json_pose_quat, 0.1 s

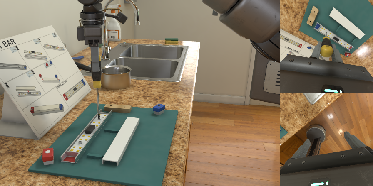R 410 -376 312, 0 0 -100, 0 -100 0, 110. L 559 232 197, -1 -1 -100, -65 76 -1, 31. Camera -13 859 427, 52 -78 -35, -83 -55 0
{"right": {"position": [0.410, -0.376, 0.312], "rotation": [0.000, -1.000, 0.000, 0.000], "gripper": 0.110}, "left": {"position": [0.559, 0.232, 0.197], "rotation": [0.005, 0.349, -0.937, 0.005], "gripper": 0.031}}

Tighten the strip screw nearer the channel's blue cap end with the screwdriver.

{"right": {"position": [0.409, -0.376, 0.312]}, "left": {"position": [0.560, 0.232, 0.199], "rotation": [0.004, 0.533, -0.846, 0.006], "gripper": 0.000}}
